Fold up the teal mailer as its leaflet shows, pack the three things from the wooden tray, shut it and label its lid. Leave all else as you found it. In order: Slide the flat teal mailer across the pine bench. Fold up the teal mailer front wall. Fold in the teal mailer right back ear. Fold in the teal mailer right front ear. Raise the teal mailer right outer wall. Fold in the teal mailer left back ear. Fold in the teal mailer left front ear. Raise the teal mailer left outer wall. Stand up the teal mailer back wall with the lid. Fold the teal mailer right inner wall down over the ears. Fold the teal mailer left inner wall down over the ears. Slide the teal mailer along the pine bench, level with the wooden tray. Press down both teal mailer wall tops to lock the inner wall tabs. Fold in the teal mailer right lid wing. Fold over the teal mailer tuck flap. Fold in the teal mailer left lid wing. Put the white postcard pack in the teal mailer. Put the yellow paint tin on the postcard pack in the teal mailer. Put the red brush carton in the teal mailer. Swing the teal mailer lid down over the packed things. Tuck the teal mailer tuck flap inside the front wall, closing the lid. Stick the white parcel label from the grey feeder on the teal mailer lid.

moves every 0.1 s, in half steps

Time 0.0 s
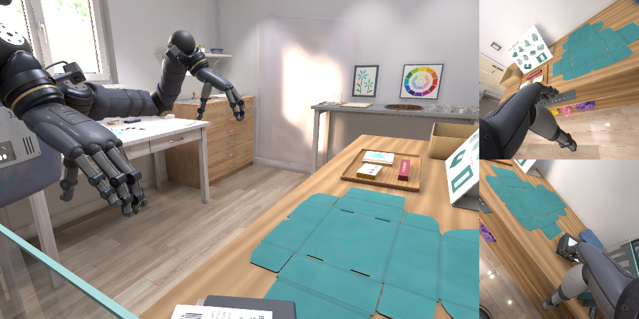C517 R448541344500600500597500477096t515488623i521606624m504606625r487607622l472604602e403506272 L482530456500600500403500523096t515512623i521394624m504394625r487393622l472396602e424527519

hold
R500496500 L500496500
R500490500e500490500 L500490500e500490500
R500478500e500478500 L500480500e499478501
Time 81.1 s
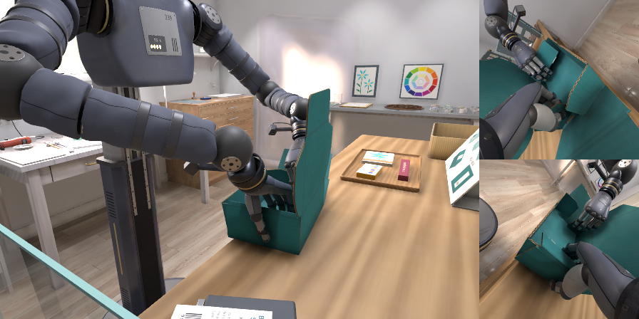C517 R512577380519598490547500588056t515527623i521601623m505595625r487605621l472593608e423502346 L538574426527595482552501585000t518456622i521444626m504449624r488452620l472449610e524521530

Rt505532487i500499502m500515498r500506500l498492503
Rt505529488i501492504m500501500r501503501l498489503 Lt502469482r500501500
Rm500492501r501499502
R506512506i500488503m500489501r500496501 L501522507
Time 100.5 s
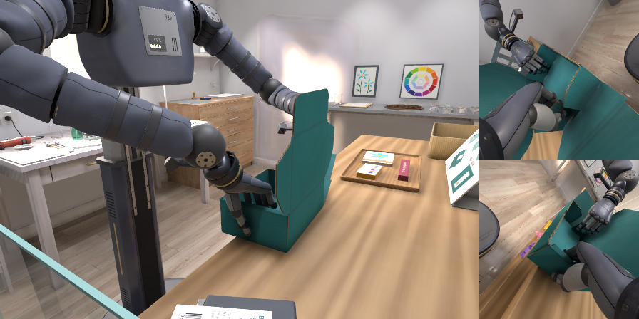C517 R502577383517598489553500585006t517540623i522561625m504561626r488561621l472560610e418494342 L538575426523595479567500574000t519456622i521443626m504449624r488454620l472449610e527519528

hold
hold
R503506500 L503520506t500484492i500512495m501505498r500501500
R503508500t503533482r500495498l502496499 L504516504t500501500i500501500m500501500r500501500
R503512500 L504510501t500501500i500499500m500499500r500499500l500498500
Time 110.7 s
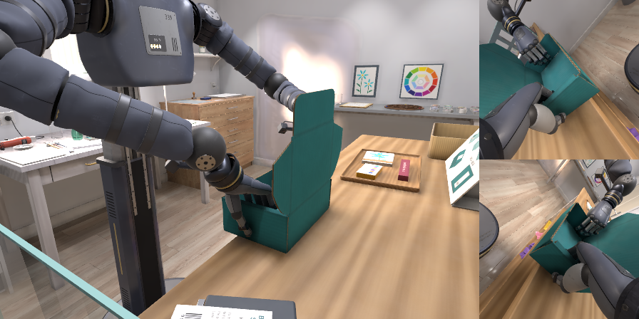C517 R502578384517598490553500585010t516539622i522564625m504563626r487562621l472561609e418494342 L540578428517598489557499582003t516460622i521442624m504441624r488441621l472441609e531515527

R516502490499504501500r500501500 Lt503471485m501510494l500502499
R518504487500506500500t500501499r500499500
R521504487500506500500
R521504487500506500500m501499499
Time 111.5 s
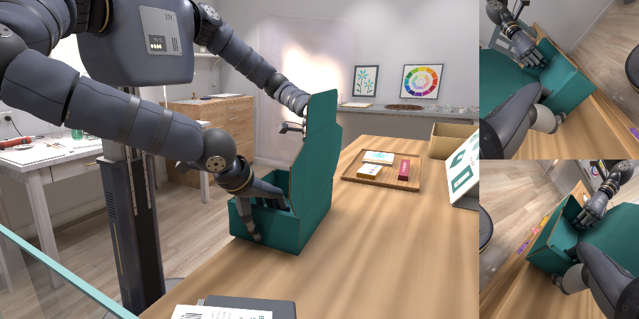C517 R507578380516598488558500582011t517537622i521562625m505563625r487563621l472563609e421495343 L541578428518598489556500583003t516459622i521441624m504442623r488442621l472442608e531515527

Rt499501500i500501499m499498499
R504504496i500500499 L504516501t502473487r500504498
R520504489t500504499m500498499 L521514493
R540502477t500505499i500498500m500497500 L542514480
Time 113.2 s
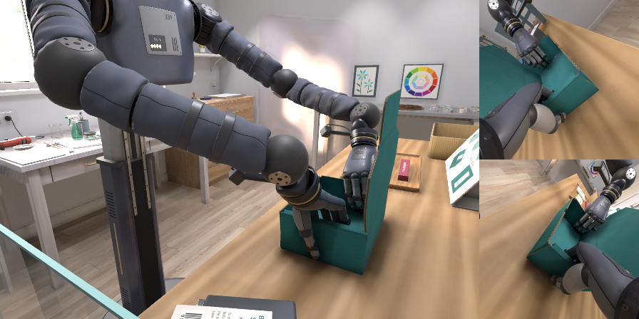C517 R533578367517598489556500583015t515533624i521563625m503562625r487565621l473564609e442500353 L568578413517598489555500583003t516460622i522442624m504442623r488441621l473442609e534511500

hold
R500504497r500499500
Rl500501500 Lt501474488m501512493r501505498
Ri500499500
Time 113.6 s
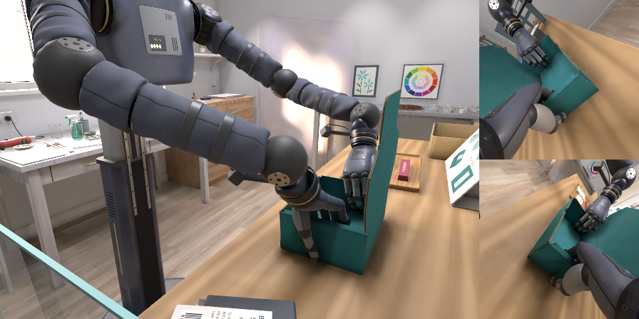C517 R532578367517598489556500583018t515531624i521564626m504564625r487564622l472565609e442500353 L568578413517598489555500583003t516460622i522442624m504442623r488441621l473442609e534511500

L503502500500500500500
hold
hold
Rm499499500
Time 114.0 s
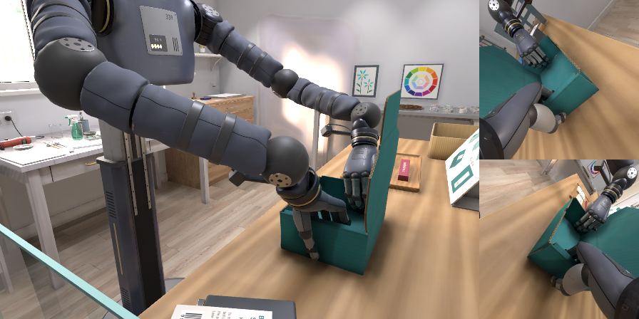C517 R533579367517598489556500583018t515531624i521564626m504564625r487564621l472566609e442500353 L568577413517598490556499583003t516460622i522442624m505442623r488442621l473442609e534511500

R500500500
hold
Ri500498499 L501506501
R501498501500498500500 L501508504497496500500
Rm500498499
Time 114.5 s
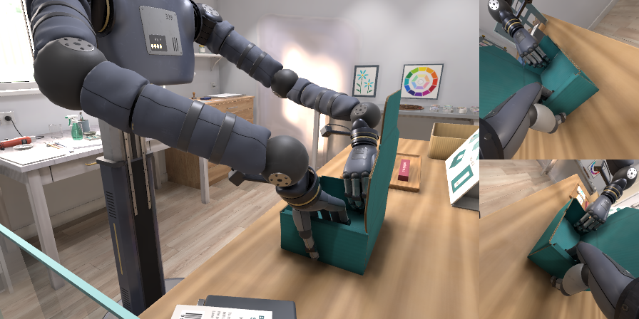C517 R533578367517598489555500583018t515531624i521563625m503564626r487564621l472566609e442500353 L568577413517598489555500583003t516460622i522442624m505442623r488442621l473442609e534511500

Li498515494m500513493l501502499
hold
Rm501499500 L500500500500500500500
hold
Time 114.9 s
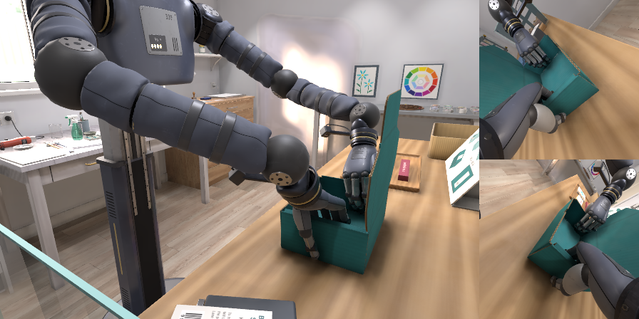C517 R533578367517598489555500584017t515531624i521563625m504563625r487564621l472566609e442500353 L568577413517598489555500583003t516460623i519442624m506442623r488442621l473442608e534511500

Ri500499500
hold
hold
Rm500500499 L503504503
R497498500 L503508503497498500500
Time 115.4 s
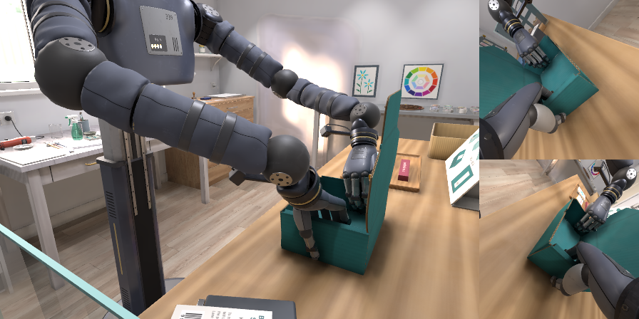C517 R533578367517598489555500584017t515531624i521563625m504563625r487564621l472566609e442500353 L568577413517598489555500583003t516460622i519442624m506442623r488442621l473442608e534511500

hold
L503508503499498499500
Rm500499500
hold
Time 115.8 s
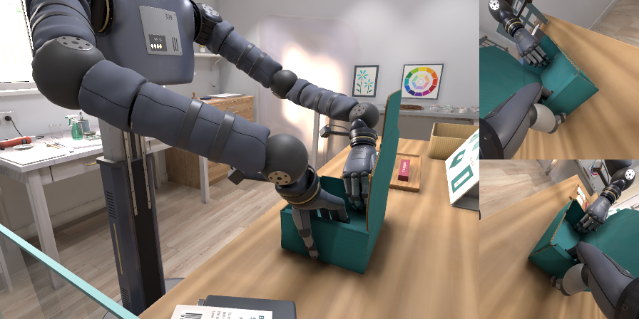C517 R532578367517598489555500584018t515531624i521563625m504563625r487564621l472566609e442499353 L568577413517598488555501584003t516460622i519442624m506442623r488442621l473442608e534511501

hold
L501516501
R504502499m500499500 L501524501
R510502493 L501524501
R517502489500498500500 Lt505468482i501516493m499507498r500503499l500500501
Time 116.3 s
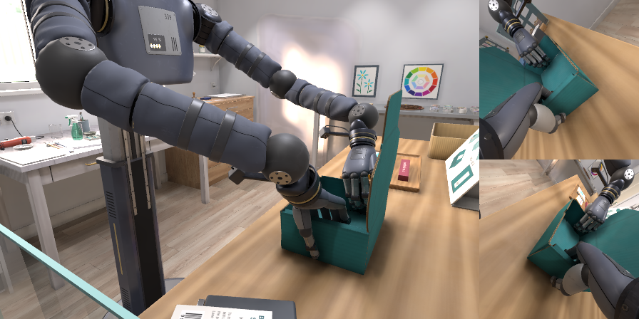C517 R533578367517598489555500584018t515531624i521563625m504563625r487564621l472566609e442500353 L568578413518598487555501584003t515460622i519442624m506442623r488442621l473442608e534512500

R523502486
R524502487500498500500i500499500m499499500
R523502486
R520504486500498500500
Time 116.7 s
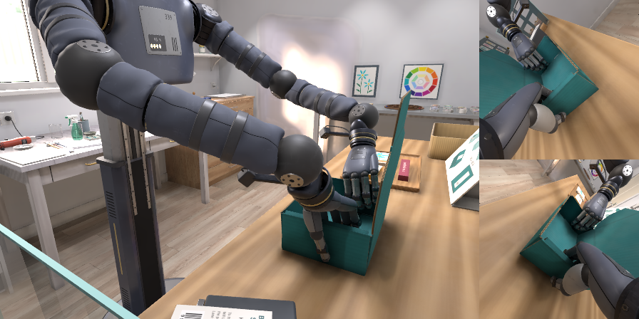C517 R537578365518598489553500585017t515531624i521563626m503563625r487564621l472566609e447500356 L568578413518597487555501584003t517459622i522441624m505441624r488441621l473441610e534512500

R514504489
hold
hold
Rm501499500
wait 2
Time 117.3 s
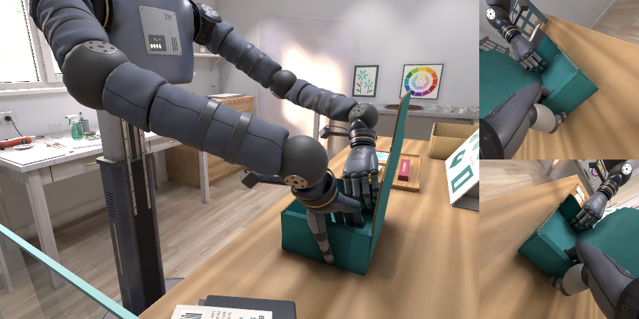C517 R538578364518598489553500585017t515531624i521563626m504563626r487564621l472566609e448501357 L568578413518597487555501584003t517459622i522441624m505441624r488441621l473441610e534512500

R504504496
hold
R504504496
hold
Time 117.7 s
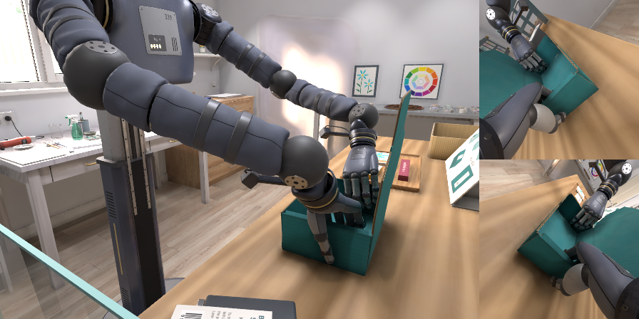C517 R538578364518598489553500585017t515531624i521563626m504563626r487564621l472566609e449501358 L568578413518597487555501584003t517459622i522441624m505441624r488441621l473441610e534512500

hold
Rt500502501r500496500l500496500
R503504494t500503501r500495500l500495500 L501522501
R501504493t500504500l500495500 L501520501
R499504493500498500500t500506500r501500500l500495500
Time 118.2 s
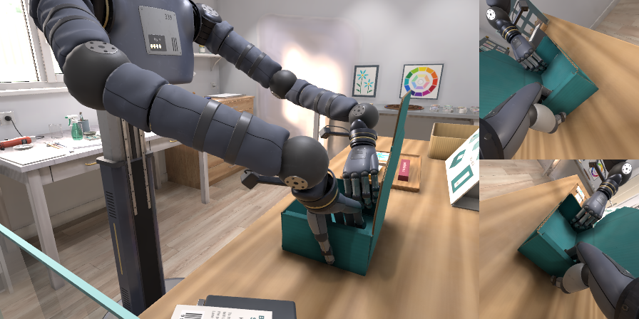C517 R538578363518598489553500585015t515534625i521563626m504563626r487561622l472561609e448501358 L568578413518598487555501584003t517459622i522441624m505441624r488441621l473441610e534512500

R499502493t500506500r500501500l500495500 L503518500
R499504493499500499500l501500500 L503516500501500499500
R500506494490500490500t500502500r500499500l501499500 L500518500497498486500
R497510497480500480500t501515494i500491497m500495498r500497499l501498499 L497520503492498472500
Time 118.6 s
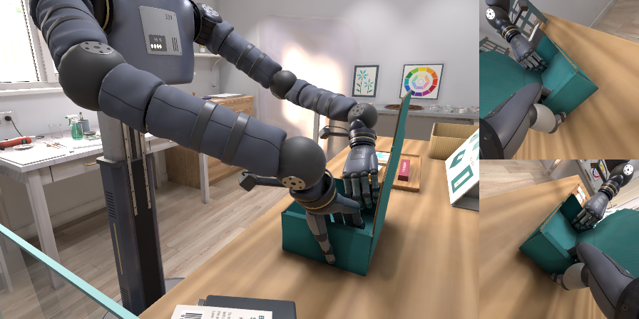C517 R538578363521597486552501585011t515538625i521563626m504563626r487563622l472560610e446501356 L569578412522596486554500584003t517459622i523441624m505441624r488441621l473441610e534512502

R496512501475498475500t503529486i499483494m500490496r501495498l500497499 L496520504490498465500
R496512501473498473500t506537478i499478491m500488495r501493498l500497499e462496476 L496522504490498465500m499509496
R497514503475498475500r501494498l500497499 L496526504490498467500
R499518504476498479500m501489495 L497528503492500469500
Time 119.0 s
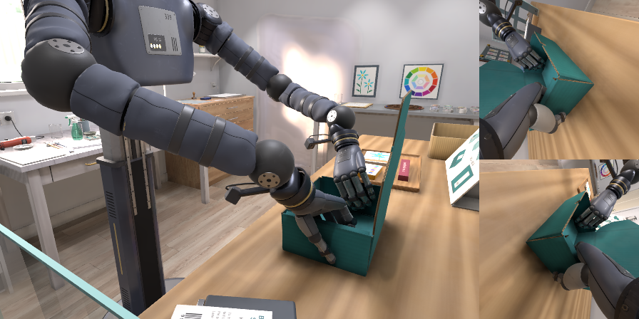C517 R538579362539586468552508585003t515542623i522560625m504561625r488560622l472558609e438500351 L568578413546586478552494585003t516459622i523441624m504440625r488441621l473441610e532516512

R499524504479498484500t505534480r500494498 L499532501496500473500
R499530501482498490500r500495498 L499538501501502479500
R499536501484498493500t505535479 L501542501504502482500
R497542500484496493500 L501546501503502483500
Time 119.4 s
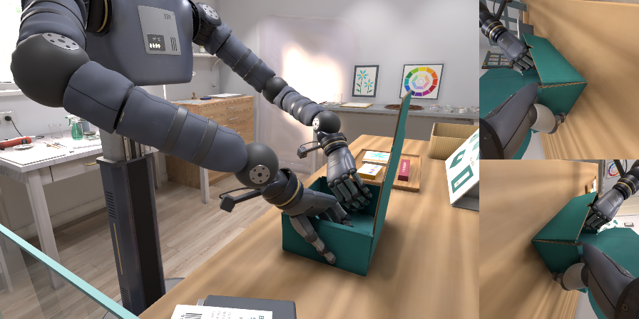C517 R538579363547577458553514584003t516541624i522559624m505559625r488557621l472557608e437499350 L568578412560576475551487585003t515460622i522441624m503441624r488442621l473442609e529518515

R499546499484496490500e490528510 L503550503501502484500
R497548497486494489500e483536511 L503552503500504486500
R497548497490494490500t505538478e477540511
L504552504499504493500
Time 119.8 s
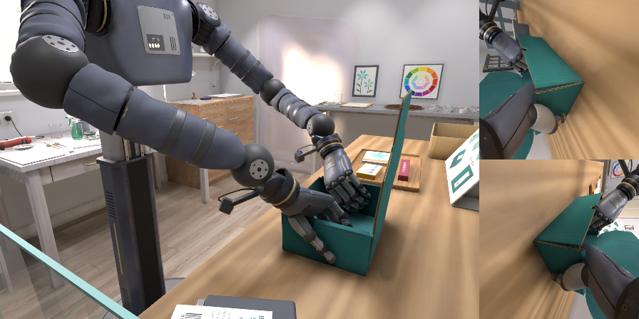C517 R538579363550573454553517583004t516539624i522558624m505557624r488555620l472557608e437500350 L568578412565572475551484585004t515461622i523442623m503443624r488444620l473442609e528520516

R497548494493494490500
hold
hold
R497552494490494487500 L504552504497504489500
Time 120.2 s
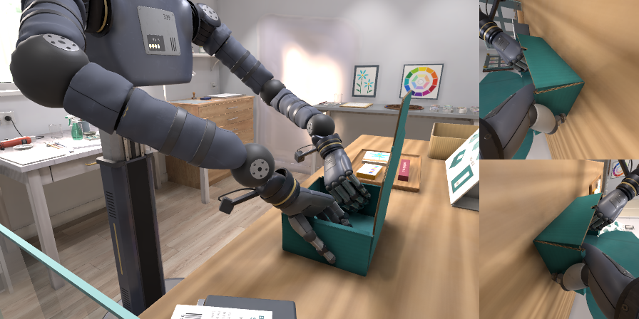C517 R538579363550574454552517583004t516539624i522558624m505557624r488555620l472557608e437499350 L568578412565572474551485585004t515461622i523442623m503443624r488444620l473442609e528520516

R496556496489494483500 L503552506496504487500
L503552506496504487500
R496558496
hold
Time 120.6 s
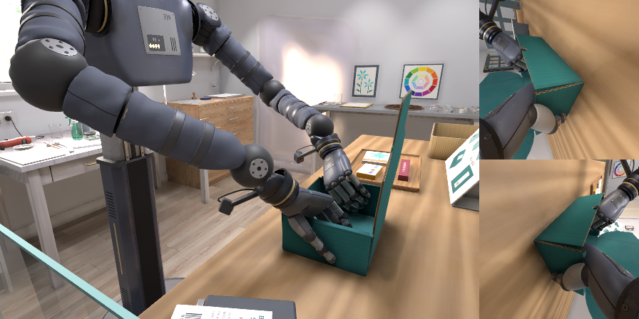C517 R538579363550572453552518583004t516539624i523558624m505557624r488555620l472557608e436500350 L568578412566571474550484585004t515461622i523442623m503443624r488444620l473442609e527521516

hold
hold
hold
R496556496492494483500 L503554506494506486500
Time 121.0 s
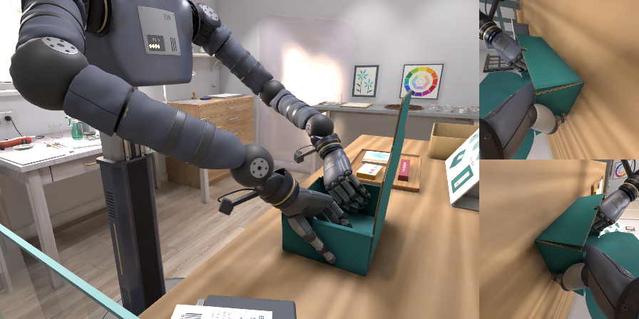C517 R538579363550572453552519583004t516539624i523558624m505557624r488555620l472557608e437500350 L568578412566571474550484585004t515461622i523442623m503443624r488444620l473442609e527521516

R496558496492494480500 L503556506493506484500
hold
L504558507
hold
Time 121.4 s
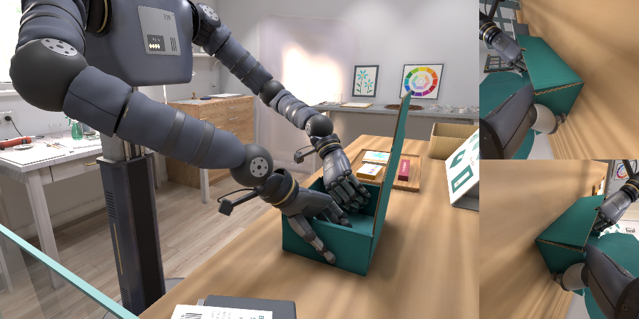C517 R538579363551571452551520583004t517539624i523558624m505557624r488555620l472557608e436500350 L568578412566570474550484585004t516461623i523442623m503443624r488444620l473442609e527521516

R496558496494496480500
hold
hold
hold
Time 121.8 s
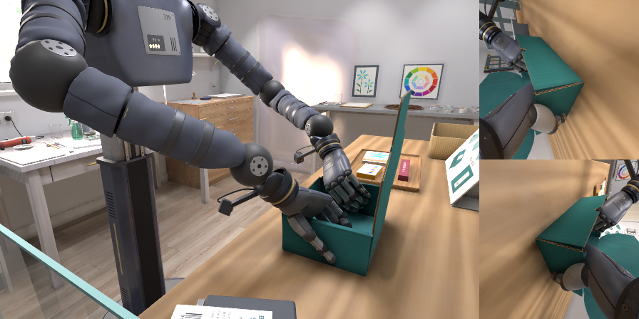C517 R538579363552570451551521583004t517540624i523559624m505557624r488555620l472557608e436501351 L568578412567570474550484585004t516461623i523442623m503443624r488444620l473442609e527521516

hold
Re452578531
Re448590538
Re446592542
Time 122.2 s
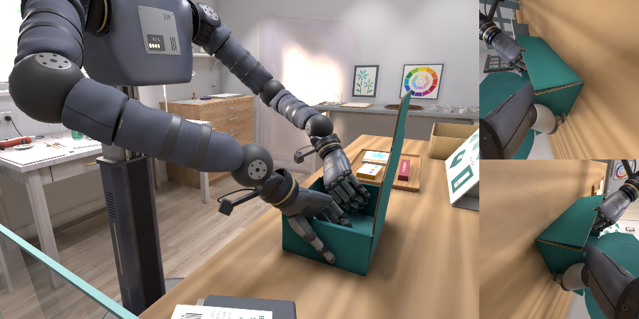C517 R538579363551572453552518583004t516539624i523558624m505557623r488555620l472557608e434505352 L568578412566570474550484585004t516461623i523442623m503443624r488444620l473442609e527520516

R496558496e450584541
Re456572538
hold
hold
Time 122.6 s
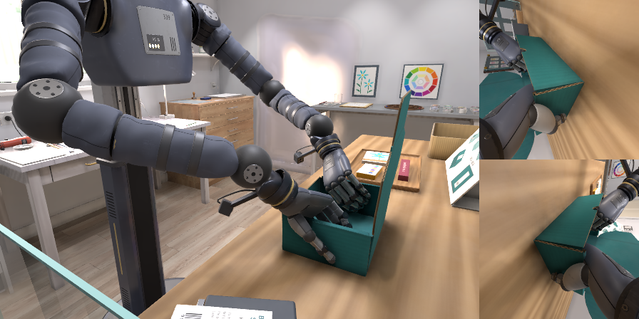C517 R538579363551571452553517583004t517539624i523558624m505557623r488555620l472557608e430513356 L568578412566570474550484585004t516461623i523442623m503443624r488444620l473442609e527521516

R494556494492492486500t504537479i497483493m500494497
R496544493503492492500t501519492i498492497m500497499e489506500 L503556506
R499530493514494497500t501500500i501500500m500501500r500501500e496492493 L503556506493506490500
R500512492521494501500t501499500i501502500m500502500r500502500l500502500 L503554506494506492500
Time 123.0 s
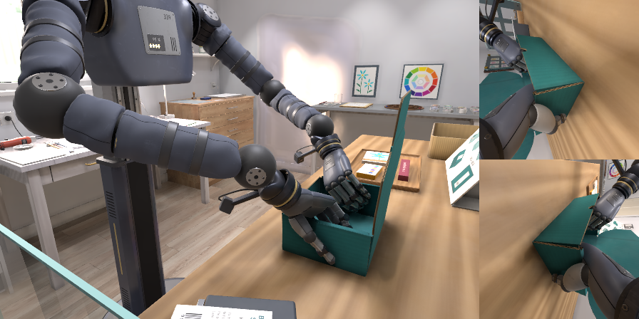C517 R538579364548577459552513584006t515536625i522558624m505557623r488555620l472557608e431511355 L568578412566571474551485585004t515461623i523443623m503443624r488444620l473442609e528520516

R501490490527494507500t502498500i501504500m500503500r500503500l500503500 L504552507494506492500
R501460493527496513500t502497499i501504500m500504500r500504500l500505500 L504550507493506493500
R503432497524500516500t500489500i500509501m500509501r500506500l500509501 L504550507494504494500
R501420501521502518500t499482500i499520501m500517501r500519501l499514501 L504548507496504496500
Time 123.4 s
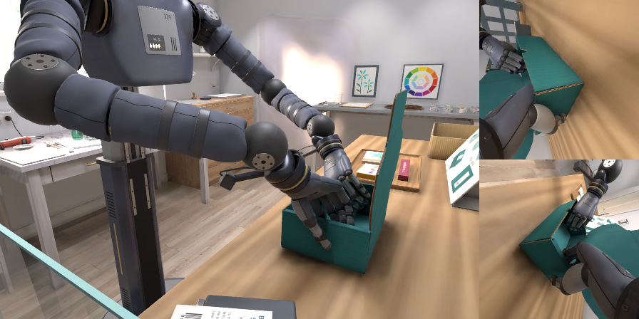C517 R536568364539588474551503586021t516530624i523566625m505565624r488562620l472564609e432505352 L568578412564571472551487585004t515461623i523443623m503443624r488444620l473442609e528519517

R501420501520504520500t499480501i499520501m500519501r500519501l500518501e507454476 L503546506497504497500
R501434496520512517500i499511500m499512500e501460479 L504546504497504497500
R500452492518522513500t500493500i499501500r500506500l501509500e494470483 L504544504499504499500
R497466489518528510500i499498500l500505500 L504544504499504499500
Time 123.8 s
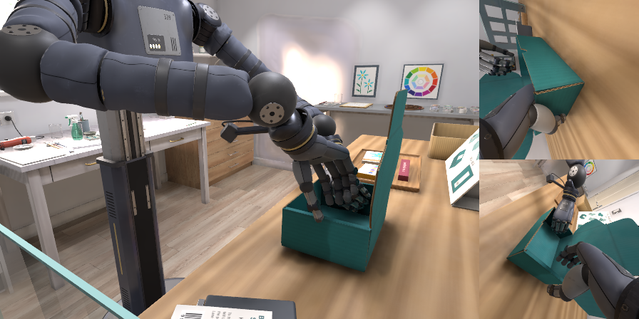C517 R534554364527595483561497579052t515514625i521581625m504580625r488580621l472581610e432497347 L568578412563572472552488585003t515461622i522442623m503443624r488444620l473442609e529519517

R497472486517532509500 L503542503499504501500
R499476484516534507500 L503542503500504503500
R499476484516534507500 L503540503500504503500
R499476484517534506500 L503538503500504503500
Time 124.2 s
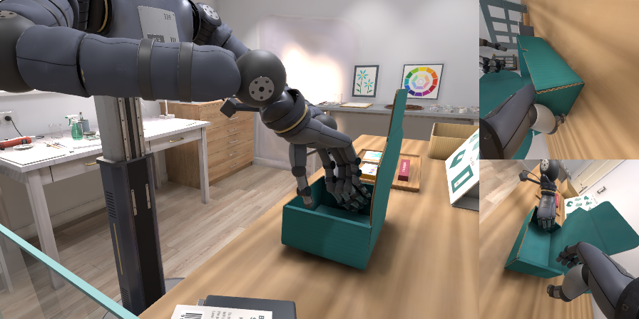C517 R531547362519598489579492561052t515513624i521580626m504580625r488581621l472583610e428493344 L568579412561573471552490585003t514461622i522442623m503443624r488444620l473442609e530518517

R499476484517532506500 L504538501501504504500
R497476483516532507500 L504536501500504506500
R497476483516534507500 L503536500501502507500
R497476483517534506500 L503534500
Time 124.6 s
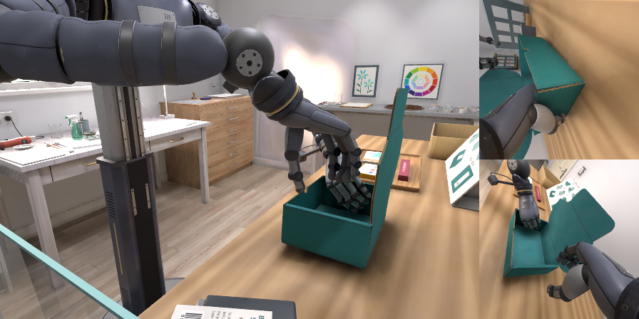C517 R528540359513599497592489538052t515513624i521580626m504580625r488581621l472583610e424490342 L568579412560575470552492585003t514461622i522443623m503443623r488444620l473442609e530517517

R501476482517534506500 L503534500504504507500
R510474476514534506500 L503532500503504508500
R520474472513534507500 L503532500503504508500
R527474468511536506500e517480497 L503530500501504507500
